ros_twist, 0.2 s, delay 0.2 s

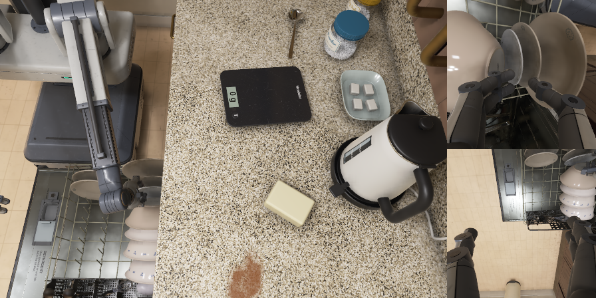R 641 21 827, 0 0 -100, 0 100 0, 126, tips 0 -75 146, 12 74 147, -12 74 147. L 487 352 459, -41 14 -90, -91 -10 40, 19, tips 0 18 146, 12 -17 146, -12 -17 146. Camera 837 566 1660, -40 7 -91, -1 100 7

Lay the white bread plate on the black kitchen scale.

right_twist: {linear: {x: 0.000, y: 0.000, z: 0.000}, angular: {x: 0.00, y: 0.00, z: 0.00}}
right_gripper: {position: 0.126}
right_thumb: {thumb_x: 0.000, thumb_y: 0.000, thumb_z: 0.000}
right_index: {index_x: 0.000, index_y: 0.000, index_z: 0.000}
right_middle: {middle_x: 0.000, middle_y: 0.000, middle_z: 0.000}
left_twist: {linear: {x: -0.051, y: 0.030, z: -0.108}, angular: {x: 0.00, y: 0.01, z: 0.04}}
left_gripper: {position: 0.020}
left_thumb: {thumb_x: 0.000, thumb_y: 0.000, thumb_z: 0.000}
left_index: {index_x: 0.000, index_y: 0.000, index_z: 0.000}
left_middle: {middle_x: 0.000, middle_y: 0.000, middle_z: 0.000}
